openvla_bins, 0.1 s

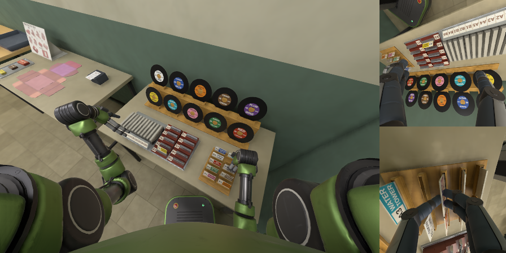R 259 258 802, -20 68 70, -47 57 -68, 0, tips 0 -8 145, 12 8 147, -12 8 146. L -370 -12 686, 42 36 84, -58 -60 55, 126, tips 0 75 145, 12 -74 147, -12 -74 147. Base. Camera 878, 0 -56 -83

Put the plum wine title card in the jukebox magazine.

127 120 122 128 128 128 0 128 128 128 128 128 128 128 128 128 128 128 128 128 128 128 255 128 128 128 128 128 128 128 128 128 128 128 128
